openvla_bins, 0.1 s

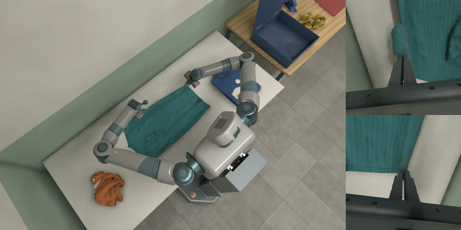R 116 -249 1751, -19 13 97, -64 -76 -3, 6. L -268 4 1591, -11 23 97, 66 74 -10, 3. Base. Camera 2425, -1 -35 -94

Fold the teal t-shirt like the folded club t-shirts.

132 132 125 134 125 129 14 137 137 124 130 126 129 0 128 128 128
